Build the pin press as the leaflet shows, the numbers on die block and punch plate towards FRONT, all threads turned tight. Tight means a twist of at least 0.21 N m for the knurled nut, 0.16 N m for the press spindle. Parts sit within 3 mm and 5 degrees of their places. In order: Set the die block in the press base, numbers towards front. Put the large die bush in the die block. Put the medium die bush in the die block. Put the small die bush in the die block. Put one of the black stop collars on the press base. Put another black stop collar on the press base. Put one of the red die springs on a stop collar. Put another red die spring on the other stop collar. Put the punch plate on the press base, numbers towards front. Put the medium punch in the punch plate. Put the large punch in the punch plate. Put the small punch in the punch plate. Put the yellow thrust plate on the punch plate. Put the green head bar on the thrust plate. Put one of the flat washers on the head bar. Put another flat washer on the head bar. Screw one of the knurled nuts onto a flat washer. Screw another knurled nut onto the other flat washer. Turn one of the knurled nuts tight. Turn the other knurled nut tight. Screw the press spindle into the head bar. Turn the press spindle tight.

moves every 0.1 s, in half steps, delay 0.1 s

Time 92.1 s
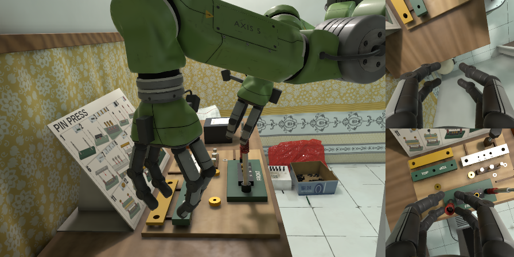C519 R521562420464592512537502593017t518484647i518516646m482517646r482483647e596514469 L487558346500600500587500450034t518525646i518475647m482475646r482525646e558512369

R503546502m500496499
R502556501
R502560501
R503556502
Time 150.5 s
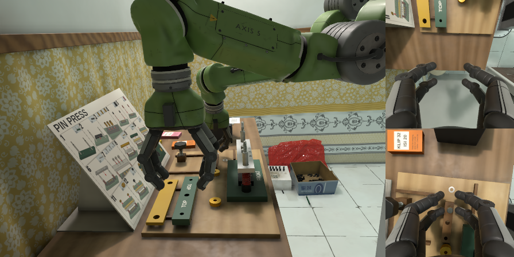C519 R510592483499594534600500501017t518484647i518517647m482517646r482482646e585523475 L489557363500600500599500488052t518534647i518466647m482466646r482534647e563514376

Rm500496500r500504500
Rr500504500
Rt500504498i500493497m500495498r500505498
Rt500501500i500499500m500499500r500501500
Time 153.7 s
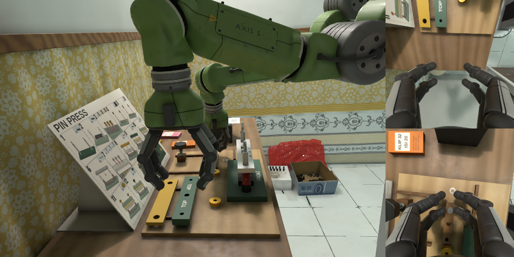C519 R509592484499594534600500501013t518486647i518515647m482514647r482485647e585523475 L489557363500600500599500488052t518534647i518466647m482466646r482534647e563514376

Rt500502499i500497499m500496499r500503499
Rt500505498i500493498m500491497r500509497
Rt500497502i500505503m500500501r500501501
Ri500505502
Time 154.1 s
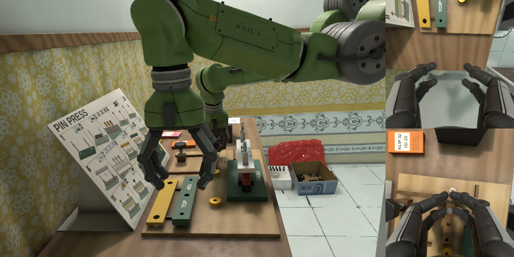C519 R509592484499594534600500501000t518491645i518507644m482512646r482487646e585523475 L489557363500600500599500488052t518534647i518466647m482466646r482534647e563514376

hold
Rr500502500
Rt500499500m500498499
hold
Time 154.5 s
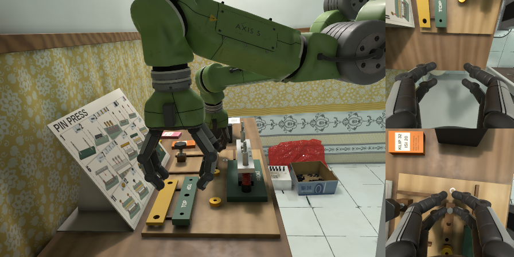C519 R509592484499594534600500501007t518488647i518512646m482514648r482487647e585523475 L489557363500600500599500488052t518534647i518466647m482466646r482534647e563514376

Rr500503499
R502498501m500498499
R502486501
R503472500m500497498
R502460497r500503498
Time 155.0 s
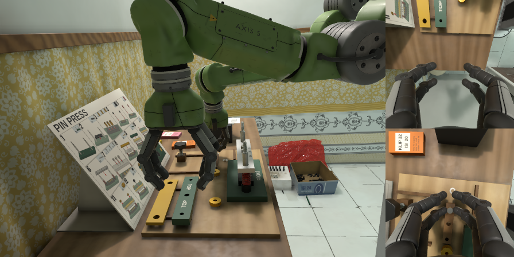C519 R509591484499594534600500501008t518488647i518512646m482513647r482487647e585523475 L489558363500600500599500488052t518534647i518466647m482466646r482534647e563514376

R501452488499500502500
R498444466499500507500r500504498
R499444439501500511500m500497499
R500454419502500514500
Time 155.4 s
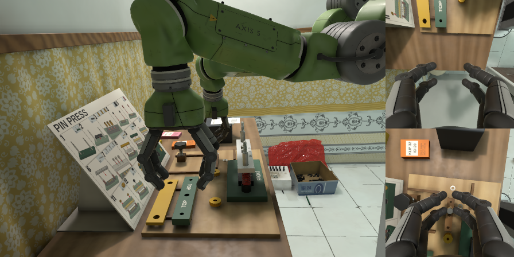C519 R509581480497594534600503501008t518488647i518512646m482513646r482487646e586521475 L489557363500600500599500488052t518534647i518466647m482466646r482534647e563514376

R507466409501500516500m500496499
R522474409499502517500r500504499
R538478411499502514500
R552480419499500514500
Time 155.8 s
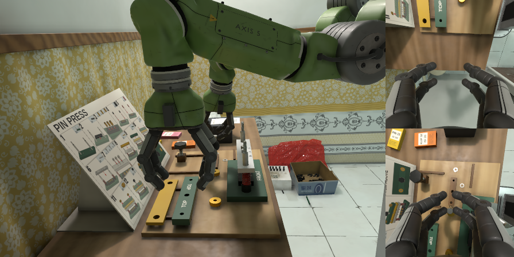C519 R510573461485592535599515501008t518488647i518512646m482513646r482487646e589519471 L489558363500600500599500488052t518534647i518466647m482466646r482534647e563514376

R561482424500500513500m500496499
R563484428499500512500m500495499
R561488434500500510500
R548496451499500507500
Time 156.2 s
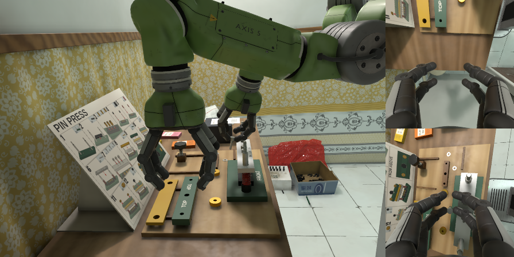C519 R522569444476590535597526501008t518488647i518512646m482513647r482487647e596519471 L489557363500600500599500488052t518534647i518466647m482466646r482534647e563514376

R531504466499500504500r500505499
R515508484
R505506496
R503504502m500495498
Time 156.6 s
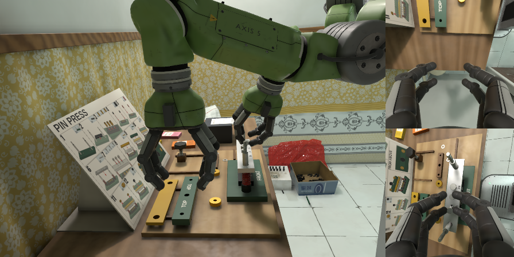C519 R529569436471589536595530501008t518488647i518512646m482513647r482487647e598518471 L489558363500600500599500488052t518534647i518466647m482466646r482534647e563514376

Rr500505498
hold
hold
R503500502499500504500
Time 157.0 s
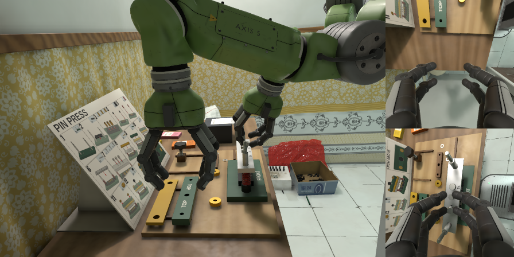C519 R529570436472589535595530501008t518488647i518512646m482513647r482487647e598519471 L489557363500600500599500488052t518534647i518466647m482466646r482534647e563514376

R503504502499500507500m500494498
R503506502
R503504502r500505497
hold
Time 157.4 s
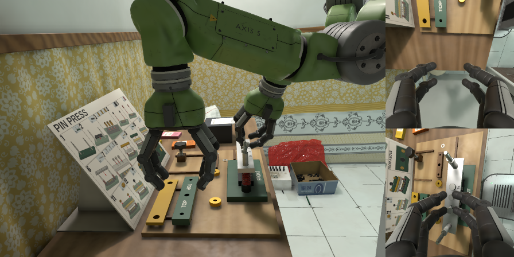C519 R529571436469588535595533501008t518488647i518512646m482513647r482487647e599519472 L489558363500600500599500488052t518534647i518466647m482466646r482534647e563514376

R504500501r500506497
R507500501r500506498
R504500501500500497500
R497498500500500487500
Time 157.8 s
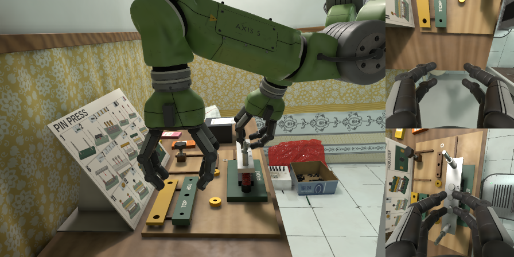C519 R530571436469588535595533501008t518488647i518512646m482513647r482487646e600519472 L489558363500600500599500488052t518534647i518466647m482466646r482534647e563514376

R490498500500500477500
R486498502500500470500
R486500502499500469500
R487500500500500474500
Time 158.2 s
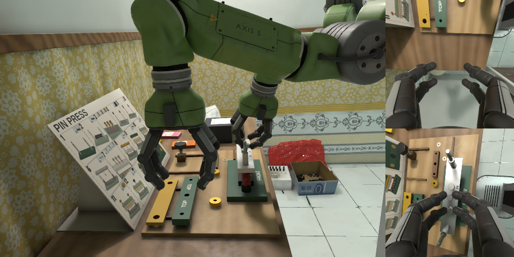C519 R528571436483592535598518501008t518488647i518512646m482513647r482487646e594517468 L489557363500600500599500488052t518534647i518466647m482466646r482534647e563514376

R492500501501500483500m500493497
R498500503499500492500
R503498502500500497500
R503498502
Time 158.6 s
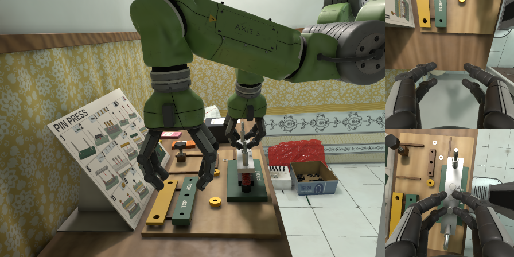C519 R526572436496594535600504501008t518488647i518512646m482512646r482487646e588514464 L489558363500600500599500488052t518534647i518466647m482466646r482534647e563514376

hold
Rr500507499
hold
hold
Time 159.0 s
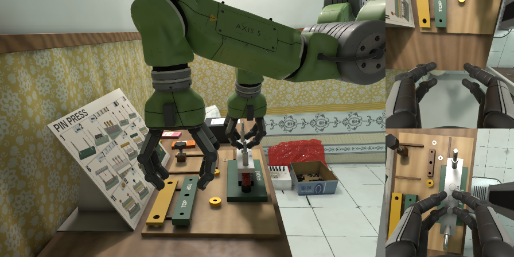C519 R526572436497593535600503501008t518488647i518512646m482512646r482487647e588514464 L489557363500600500599500488052t518534647i518466647m482466646r482534647e563514376

R502500501m500494498
Rr500508497
hold
hold
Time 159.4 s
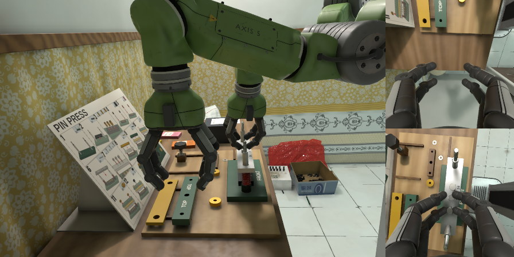C519 R526572436496593535600503501008t518488647i518512646m482512647r482487648e588514464 L489558363500600500599500488052t518534647i518466647m482466646r482534647e563514376

Rr500507497
R502504501r500507496
R500516503
R500520503
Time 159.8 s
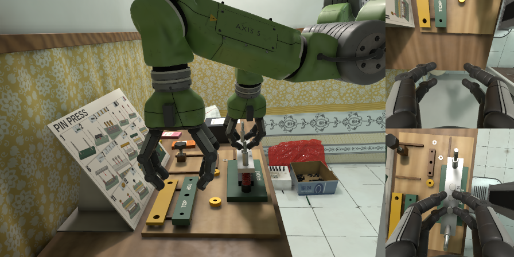C519 R526572436496593535600503501008t518488647i518512646m482513647r482488647e587515464 L489558363500600500599500488052t518534647i518466647m482466646r482534647e563514376

R503518502
R503510502t500494500i500506500m500499498r500501498
Rt500493500i500507500m500502498r500499498
Rm500503498r500498498
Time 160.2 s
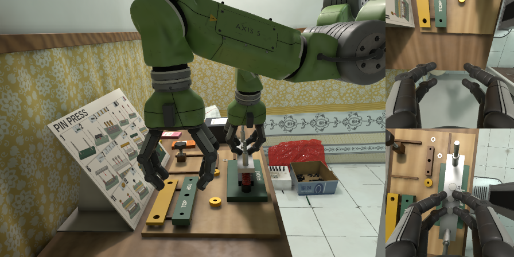C519 R526576436497593535600503501010t518487647i518513646m482513647r482487646e587516464 L489558363500600500599500488052t518534647i518466647m482466646r482534647e563514376

Rm500503499r500497499
Rm500503500r500496500
Rm500503501r500496502
Rm500503502r500497502
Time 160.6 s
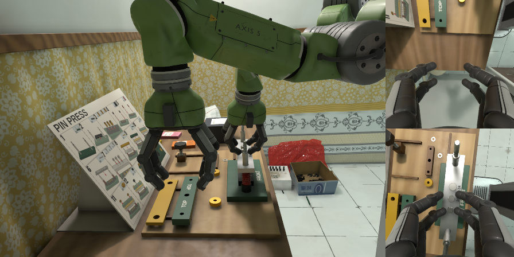C519 R526576436497593535600503501022t518481647i518519646m482516645r482484644e587516464 L489558363500600500599500488052t518534647i518466647m482466646r482534647e563514376

R502500501
Rr500499501
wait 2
R502482501
R501462506
